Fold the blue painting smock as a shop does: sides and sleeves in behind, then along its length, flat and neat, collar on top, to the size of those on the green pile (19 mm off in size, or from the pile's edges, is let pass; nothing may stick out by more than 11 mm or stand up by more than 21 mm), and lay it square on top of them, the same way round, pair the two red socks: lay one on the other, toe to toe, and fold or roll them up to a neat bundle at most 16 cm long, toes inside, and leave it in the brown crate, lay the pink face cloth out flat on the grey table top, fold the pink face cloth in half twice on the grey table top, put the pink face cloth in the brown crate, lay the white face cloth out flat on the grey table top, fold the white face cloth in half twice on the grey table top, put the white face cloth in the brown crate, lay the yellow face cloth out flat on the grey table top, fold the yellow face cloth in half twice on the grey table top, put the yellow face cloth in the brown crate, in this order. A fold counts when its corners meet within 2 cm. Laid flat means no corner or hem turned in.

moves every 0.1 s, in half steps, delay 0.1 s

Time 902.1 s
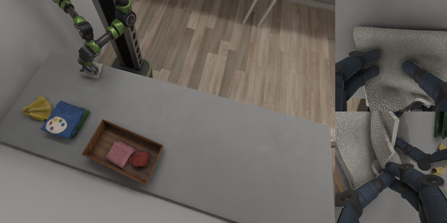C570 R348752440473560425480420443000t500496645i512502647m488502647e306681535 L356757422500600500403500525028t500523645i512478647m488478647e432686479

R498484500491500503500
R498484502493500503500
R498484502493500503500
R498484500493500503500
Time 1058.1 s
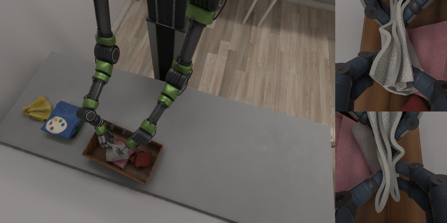C570 R414736279527554420477423440007t500487647i512512647m488510647e420670393 L431736272426554460524577559008t500514645i512488646m488489646e513670355

R510516514511504496500 L510516510511504496500
R508518512511504494500 L510516510511502494500
R508518512511502494500 L510518510513502494500
R508518514513502494500 L510520510513502494500t500490496
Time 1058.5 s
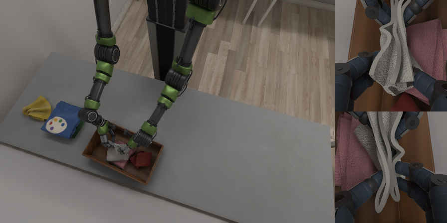C570 R416740281527558423473428436007t500487647i512512647m488510647e420669392 L433739274426558465526572564008t500514645i512488646m488489646e512669353

R508518512513502494500 L510518510513502494500
R508518512511502496500 L508516510511502494500
L507510507m500506498
R503504507504500499500
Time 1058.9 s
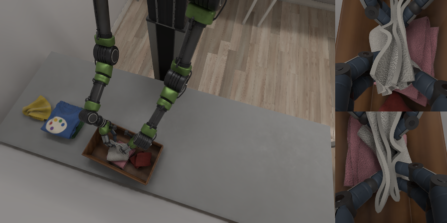C570 R417743282528563427471434431007t500487647i512512647m488510647e420668390 L434743275428563471530566569008t500514645i512488646m488489645e511668350

hold
L504498503502500500500
hold
hold
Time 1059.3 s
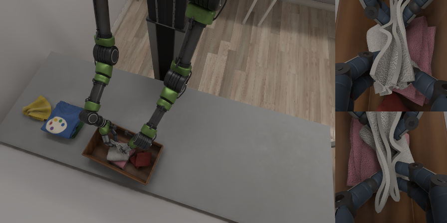C570 R417743283528563428471434431007t500487647i512512647m488510647e420668389 L434743276428563471530566569008t500514645i512488646m488490645e511667350

R498492500498502500500 L501490496498500500500
R496484497494502501500 L499482494494500501500
R495478495491502503500 L497478493491500503500
R495476495491502505500 L497476493491502505500
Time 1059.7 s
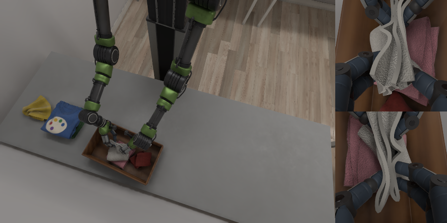C570 R417742282527562427470433432007t500487647i512512647m488510647e420668390 L433742275427562470530568568008t500514645i512488646m488490645e511668350

R495474495491502505500 L497476493491502505500
R495476495491502505500 L497476491491502505500
R495476495489500504500 L497476491491500505500
R495476495489500504500 L495476491491500505500
